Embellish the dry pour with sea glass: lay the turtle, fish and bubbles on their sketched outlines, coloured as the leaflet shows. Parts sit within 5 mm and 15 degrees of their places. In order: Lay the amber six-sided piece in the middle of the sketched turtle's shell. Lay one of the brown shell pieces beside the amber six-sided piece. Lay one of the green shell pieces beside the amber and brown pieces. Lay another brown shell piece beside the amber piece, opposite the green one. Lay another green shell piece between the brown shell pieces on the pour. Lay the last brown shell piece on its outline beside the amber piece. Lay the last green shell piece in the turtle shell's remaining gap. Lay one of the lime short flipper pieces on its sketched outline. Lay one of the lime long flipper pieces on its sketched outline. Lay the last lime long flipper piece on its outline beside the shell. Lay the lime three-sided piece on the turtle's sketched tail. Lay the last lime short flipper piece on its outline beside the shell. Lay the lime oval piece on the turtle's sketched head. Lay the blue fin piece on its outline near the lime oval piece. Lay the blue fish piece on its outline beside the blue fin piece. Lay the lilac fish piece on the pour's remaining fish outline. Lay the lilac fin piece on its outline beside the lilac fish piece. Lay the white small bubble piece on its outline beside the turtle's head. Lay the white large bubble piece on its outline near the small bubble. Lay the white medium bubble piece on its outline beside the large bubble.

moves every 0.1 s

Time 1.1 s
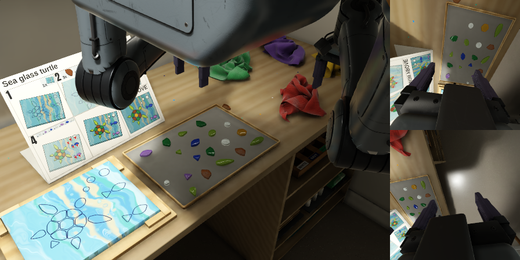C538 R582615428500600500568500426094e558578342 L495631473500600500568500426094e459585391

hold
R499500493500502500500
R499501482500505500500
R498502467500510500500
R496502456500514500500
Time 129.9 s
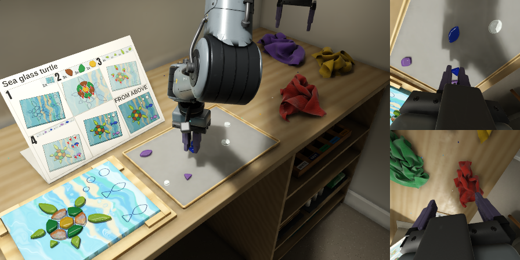C538 R581621546500600500596500471094e636561480 L496670441500600500595500468018e511568367

L467484478
L463492476
L462498474500499500500
L461500474
L461500474
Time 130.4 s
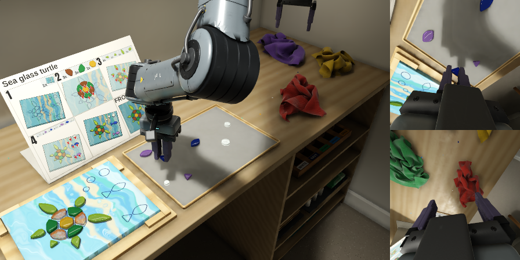C538 R581621546500600500596500471094e635561480 L476665427500600500595500469018e508563362

L461500475
L461501474
L461502474
L461502474500499500500e485497500
L461503474
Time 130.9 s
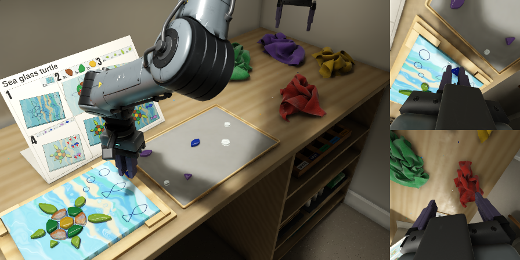C538 R581621546500600500596500471094e636561481 L453666410500600500595500470018e499560360

L463504476
L470504480
L479503486
L489502493
hold
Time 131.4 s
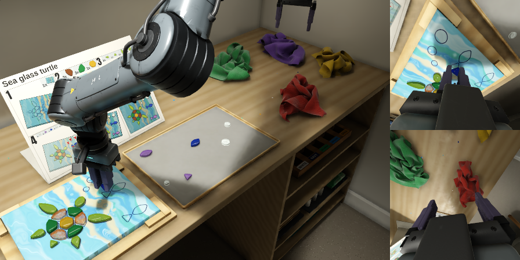C538 R581621546500600500596500471094e636561481 L441668402500600500595500470018e491559362

L501500500
hold
L500501500
L500506500
L501511500
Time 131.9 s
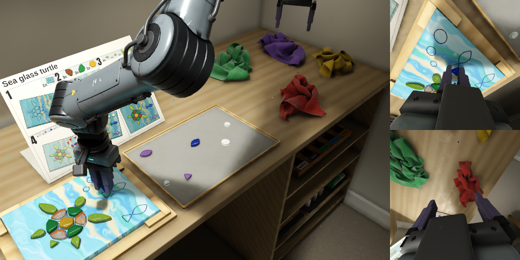C538 R581621546500600500596500471094e636561481 L441670402500600500595500470018e492560362

L501512500
L500510500500500500510
L500506500500500500506
hold
hold
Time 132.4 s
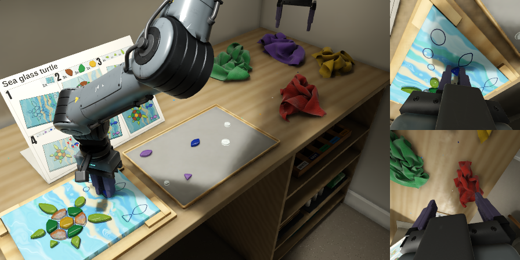C538 R581621546500600500596500471094e636561481 L441673402500600500595500470027e491561364

hold
hold
hold
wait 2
L500493500
L502487502
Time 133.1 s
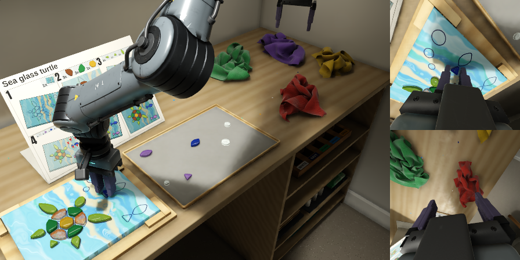C538 R581621546500600500596500471094e636561481 L441671403500600500595500470024e492561363

L510483510500502500500
L521484520500505500511
L530490529500506500500
L536496534500506500500e515508504
L538499536500506500500
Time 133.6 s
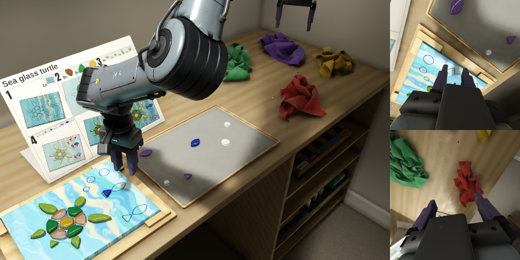C538 R581621546500600500596500471094e636561481 L455665417500600500592500461035e496561362

L539500537500506500500
L537500537500506500500
L537500536500506500500
L538500536500506500500
L538501537500506499500
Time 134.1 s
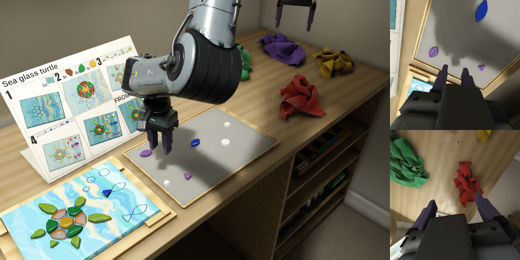C538 R581621546500600500596500471094e636561481 L476665437500600500587500451035e503567367

L537505537500506500500
L536508536501505500500
L536512534501505500500
L533514531500506500500
L526512525500505500500
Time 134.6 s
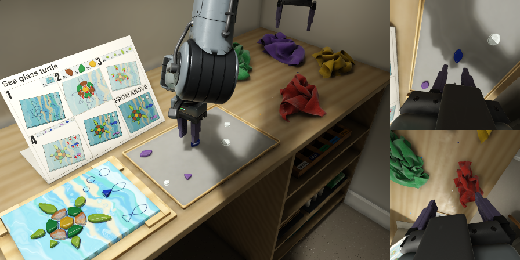C538 R581621546500600500596500471094e636561481 L495671457500600500581500442035e503574378

L517508517500503500500
L508504508500502500500
L502502502
hold
hold
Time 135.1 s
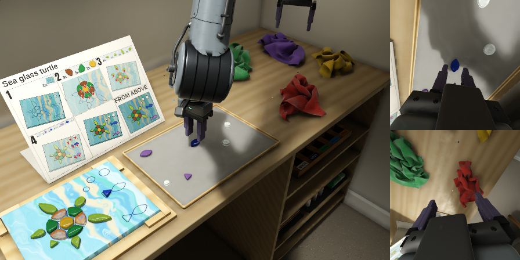C538 R581621546500600500596500471094e636561480 L498673460500600500580500440035e503576382

L500507500
L500515500
L500515500
L500510500
hold
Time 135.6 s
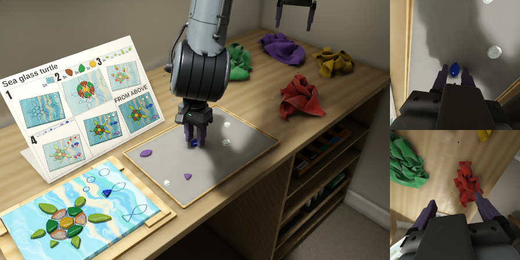C538 R581621546500600500596500471094e636561480 L498679460500600500580500440035e501577384

L500501500
hold
L500500500500500500474
L500501500
hold
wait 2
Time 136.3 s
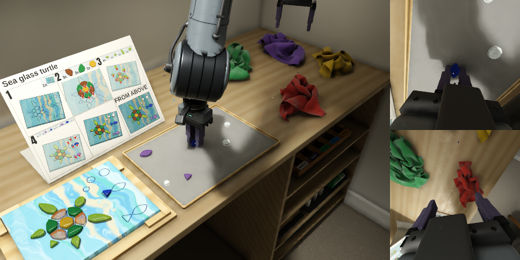C538 R581621546500600500596500471094e636561480 L498679460500600500580500440022e501577384

hold
hold
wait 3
L500493500
L499485499
L494477494500501500500
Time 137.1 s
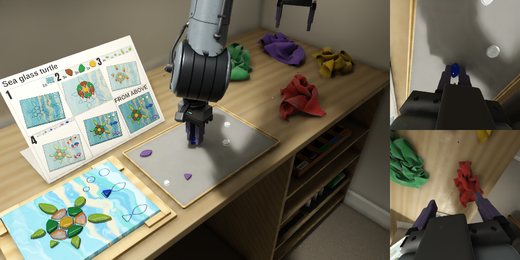C538 R581621546500600500596500471094e636561480 L497676460500600500580500440022e502576383

L488472487500503500500
L478476478500503500500
L472484472500503500500
L468492468499503500500e497488482
L466498466499503500500e493488483
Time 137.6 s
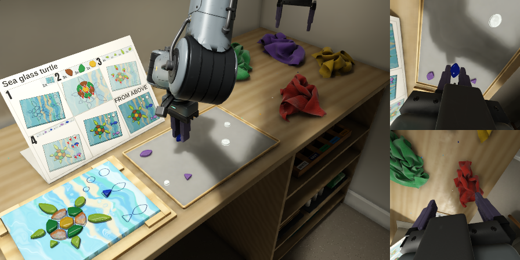C538 R581621546500600500596500471094e635561480 L486665447500600500577500436022e502570372

L466501466500503499500
L466500466500503500500
L466500467500503500500
L466501467500503500500
L466501467500504500500
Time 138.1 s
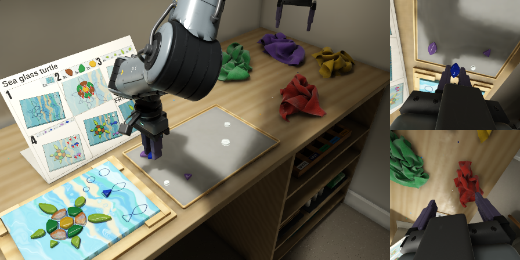C538 R581621546500600500596500471094e636561481 L467666428500600500573500431022e494562363

L467502467500503500500
L467504467500503500500
L468505468500503500500
L473503474500502500500
L481502482500502501500
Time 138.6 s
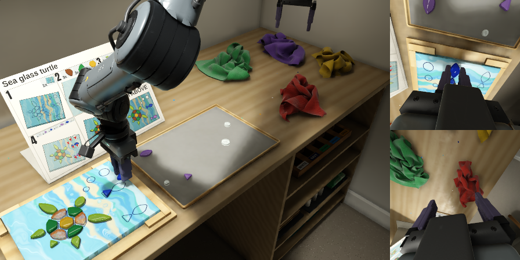C538 R581621546500600500596500471094e636561481 L452667412500600500569500427022e486554359

L491502491
hold
hold
hold
L501506500
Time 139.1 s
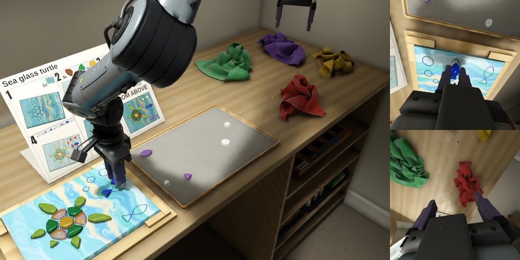C538 R581621546500600500596500471094e636561481 L448668408499600500568501426022e486553359

L501511500
L500512501
L499510500500500500510
L499506500500500500506
L500503500
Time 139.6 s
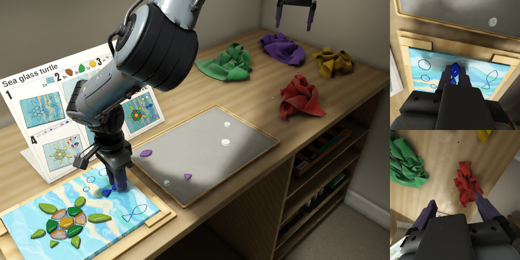C538 R581621546500600500596500471094e636561481 L448673408500600500568500426022e486556361

hold
L500500500
hold
hold
hold
L500493500e502499498
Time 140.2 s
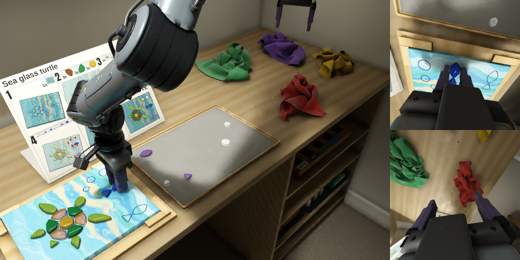C538 R581621546500600500596500471094e636561481 L448673408500600500568500426028e486556361

L501486503
L505483513500502500500
L509484527500504500507
L513490537500505499500
L515496541500506499500
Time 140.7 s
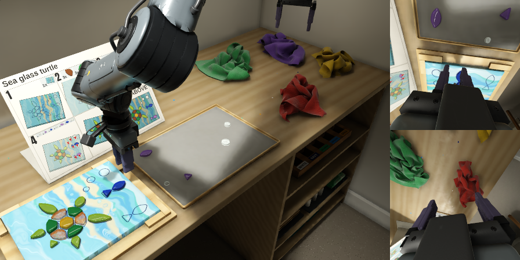C538 R581621546500600500596500471094e636561481 L452666419500600500564500423028e486557362

L514500542500506500500
L514504542500505500500
L515511541500505500500
L514515539500505500500
L511515530500504500500
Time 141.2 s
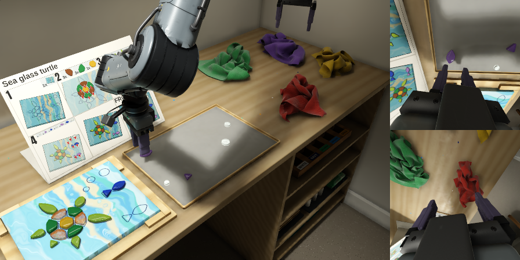C538 R581621546500600500596500471094e636561481 L460671443500600500555500417035e486568376

L506511521500503500500
L503506510
hold
hold
hold
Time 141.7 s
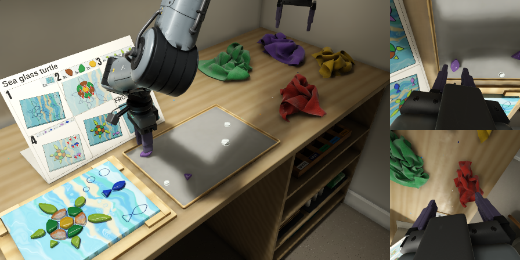C538 R581621546500600500596500471094e636561481 L461673447500600500553500415035e486571381

L501508500500502500500
L501515500500503500500
L501515500
L500510500
L500505500
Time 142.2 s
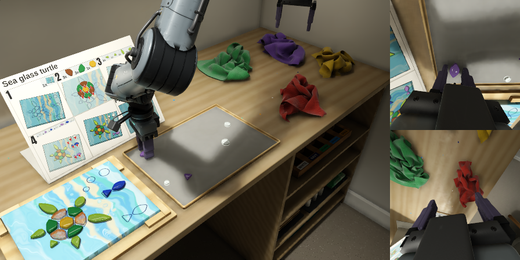C538 R581621546500600500596500471094e636561481 L461679447500600500551500414035e486572383

hold
hold
L500500500500500500474
hold
hold
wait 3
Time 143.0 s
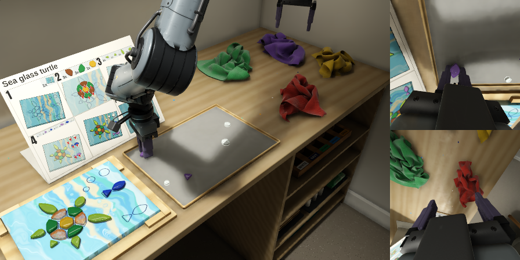C538 R581621546500600500596500471094e636561481 L461679447500600500551500414022e486572383

hold
hold
L500494500
L500486498
L500476491500498500500e504494485
L501471483500497500500e506490478
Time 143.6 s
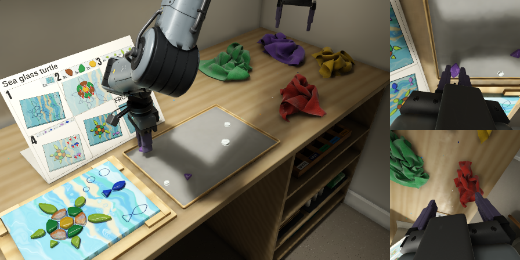C538 R581621546500600500596500471094e636561481 L461671445500600500553500415022e487571379

L501476471500496500500
L501485462500496500500
L502493457500496500500
L502498456500495500500
L502500455500495500500
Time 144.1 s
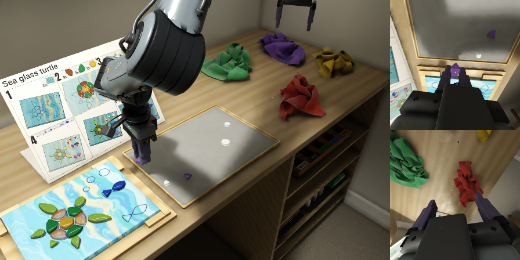C538 R581621546500600500596500471094e636561481 L463665423500600500560500420022e489559363

L501500455500496500500
L501501456500496500500
L502503456500496500500
L502504455500496500500
L502505456500496500500e504480486
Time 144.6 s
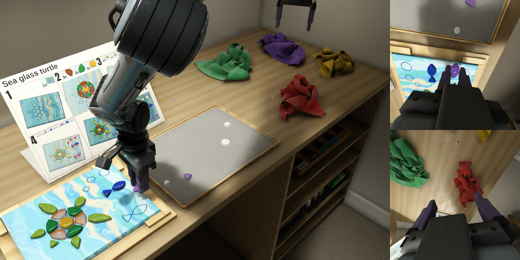C538 R581621546500600500596500471094e636561481 L464667401500600500565500424022e490544351

L501504465500497500500e505486490
L501503476500498500500
L500501488
hold
hold
hold
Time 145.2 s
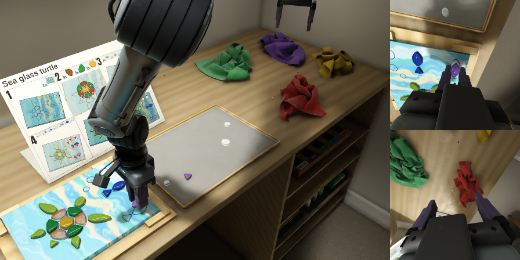C538 R581621546500600500596500471094e635561480 L465668389500600500568500426022e491540347

L500506500
L500512500500499500500
L500513501
L500510500500500500510
L499506500500500500506
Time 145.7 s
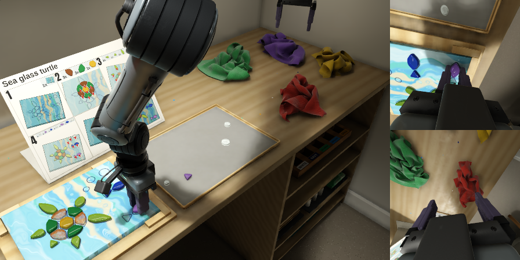C538 R581621546500600500596500471094e636561480 L465672390500600500568500427022e492544349

hold
hold
hold
hold
hold
hold
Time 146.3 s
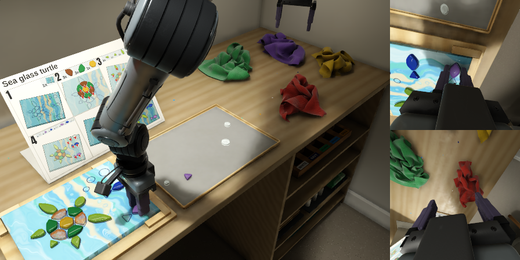C538 R581621546500600500596500471094e636561480 L465673390500600500568500427028e492544350

L501493500
L502486502
L509483510500497500500
L518484522500495500503
L528490531500494500500
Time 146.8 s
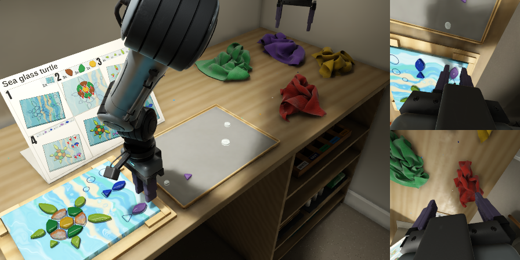C538 R581621546500600500596500471094e635561480 L469667394500600500571500430028e493541347

L531496535500493500500
L532501536500493500500
L531505537500493500500
L530511536500493500500
L529515533500494500500
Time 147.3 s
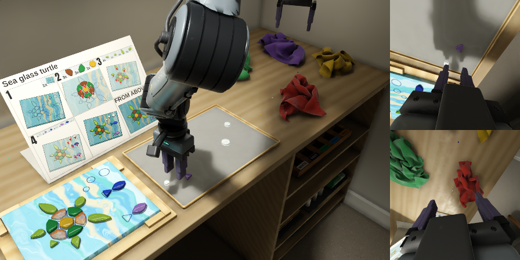C538 R581621546500600500596500471094e636561480 L487669417500600500581500441031e503552353

L523514526500495500500
L515511517500496500500
L507506508
L502502502
hold
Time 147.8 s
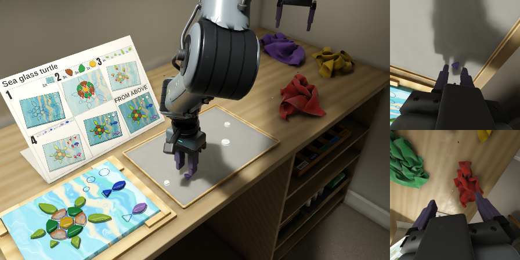C538 R581621546500600500596500471094e636561480 L492673423500600500583500444031e508559358

L500500500
L500501500
L500508500
L500514500
L501514500
L500510500
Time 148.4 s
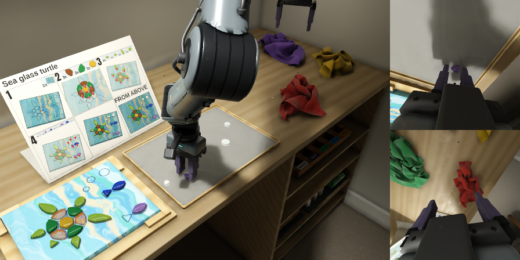C538 R581621546500600500596500471094e636561480 L492678423500600500583500444031e508561360

L500505500
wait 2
L500500500500500500476
hold
L500501500
hold
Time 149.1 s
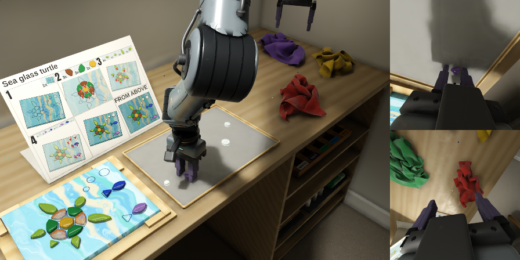C538 R581621546500600500596500471094e636561480 L492679423500600500583500444031e508562361

hold
hold
hold
hold
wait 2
L500493500
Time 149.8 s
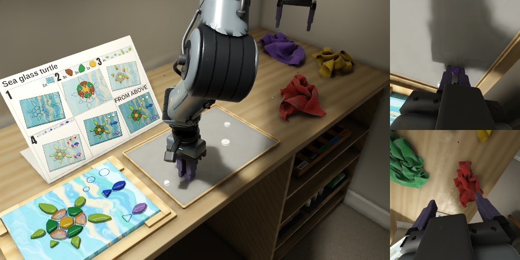C538 R581621546500600500596500471094e636561480 L492679423500600500583500444018e508562361

L499485499
L494477493500497500500
L488472486500494500500e502483483
L479476477500493500500
L472484469500493500500
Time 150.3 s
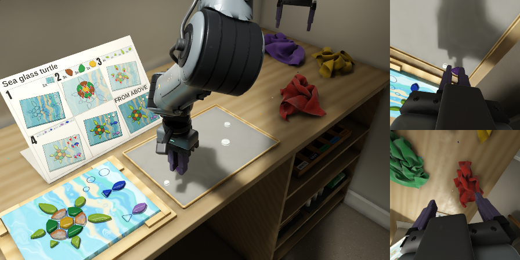C538 R581621546500600500596500471094e636561481 L487667417500600500587501451018e508554353

L467492465500493499500
L466498463500494499500
L466501463500493500500
L465502463499493500500
L466504463499493500500
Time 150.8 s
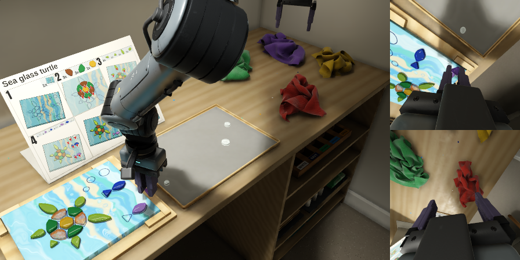C538 R581621546500600500596500471094e636561481 L469666397500600500593500462018e501546348

L467505465500493501500
L475504472500495500500
L483503481500497500500
L491502491
hold
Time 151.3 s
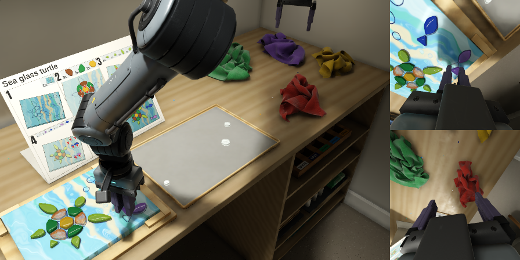C538 R581621546500600500596500471094e636561481 L458668383500600500595500470018e497544348

hold
L500500501
L500501500500499500500
L500506500
L500511501500500500500
L500512502
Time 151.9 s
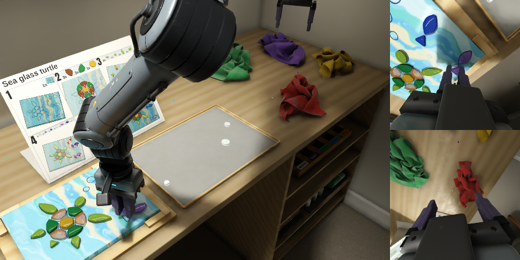C538 R581621546500600500596500471094e636561481 L458670383500600500596500471018e497546349

L500510500500500500510
L500506499500500500506
hold
hold
hold
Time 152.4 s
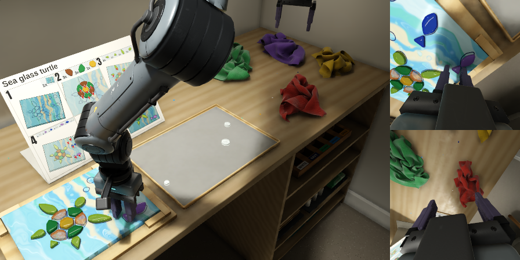C538 R581621546500600500596500471094e636561481 L457673383500600500596500471027e497548350

hold
hold
hold
L502495501
L503489503500501500500
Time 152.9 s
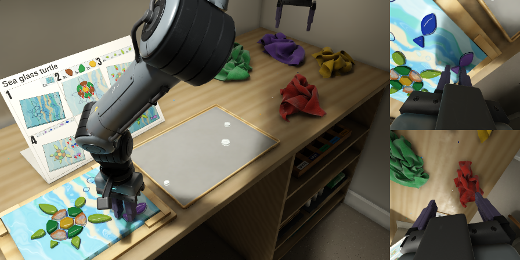C538 R581621546500600500596500471094e636561481 L458672384500600500596500471024e497547350

L508484512500507500500e502491494
L515483523500512500503
L522489531500515500500
L523496535500515500500
L523501536500515500500
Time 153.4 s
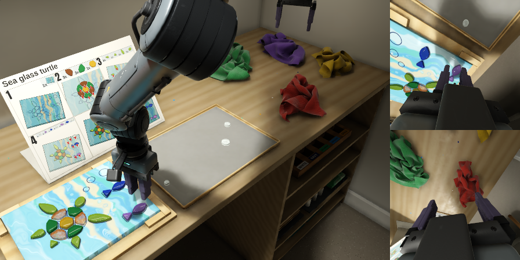C538 R581621546500600500596500471094e636561481 L466666396500600500587500451027e498545349

L524504535500515500500
L524510534500515500500
L521515532500515500500
L517515525500512500500
L512512517500508500500
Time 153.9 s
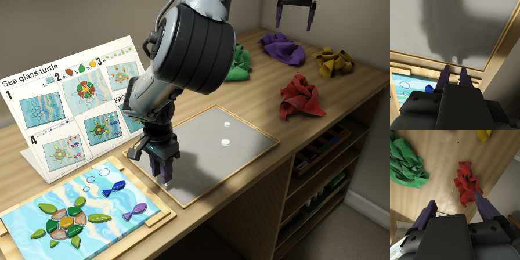C538 R581621546500600500596500471094e636561481 L477671414500600500571500429027e499555355

L506506509500504500500
hold
hold
L500500499
hold
hold
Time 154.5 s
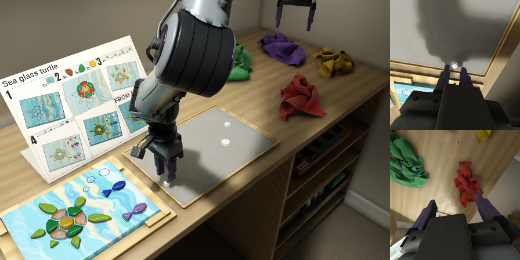C538 R581621546500600500596500471094e636561481 L479673417500600500568500427027e499556357

L500508500
L500516500
L501515501
L500510501500500500473
L500505500
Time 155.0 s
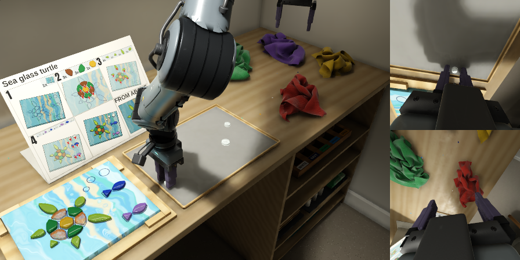C538 R581621546500600500596500471094e636561481 L479679417500600500568500427027e500560360

hold
hold
hold
hold
hold
L500494500
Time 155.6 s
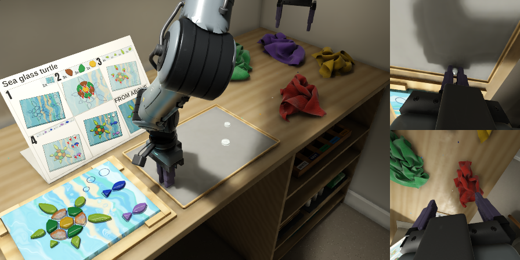C538 R581621546500600500596500471094e636561481 L479679417500600500568500427013e500560360

L499486500
L492476498500497500500
L483471496500493500500
L469476494500492500500e493492495
L459484493500492500500
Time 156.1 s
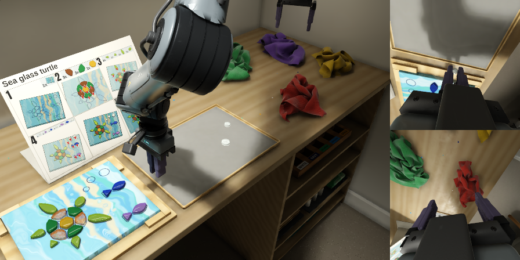C538 R581621546500600500596500471094e636561480 L471667415500600500574500432013e497554356

L453493492500491500500
L450498491500491500500
L451501491500492500500
L451502491500492500500
L452503491500492500500
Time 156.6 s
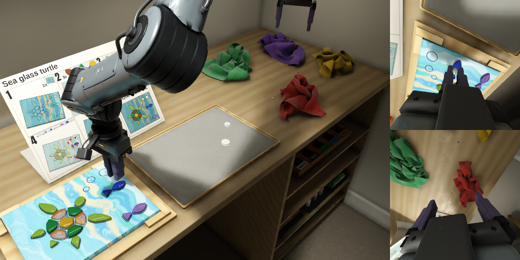C538 R581621546500600500596500471094e636561480 L445666409500600500584500445013e488557361

L453504492500492500500
L463504494500493500500
L475503496500496500500
L488502497
L497501499500499501500
